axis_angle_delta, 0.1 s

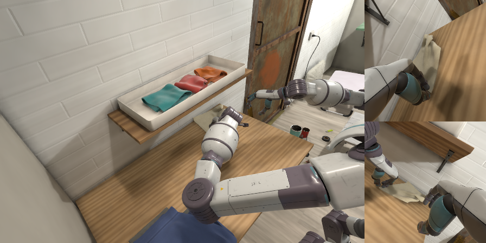R 700 -77 119, 31 17 -94, 89 31 35, 55, tips 21 21 153, 30 95 155, 6 96 155. L 751 194 25, 16 30 -94, -91 41 -2, 4, tips 21 -46 153, 30 -70 155, 6 -70 155. Base. Camera 48 755 844, 70 -36 -61, -53 -84 -11

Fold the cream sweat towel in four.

right position: 0.0 0.0 0.0; gripper: 5.5; thumb: 0.0 0.1 0.0; index: 0.0 0.0 0.0; middle: 0.1 0.0 0.0
left position: -1.2 -0.1 -0.2; rotation: 0.47 0.88 -0.10 0.2; gripper: 0.4; thumb: 0.1 0.0 0.0; index: 0.0 -0.1 0.0; middle: 0.0 0.0 0.0
base: 0.0 0.0 0.0
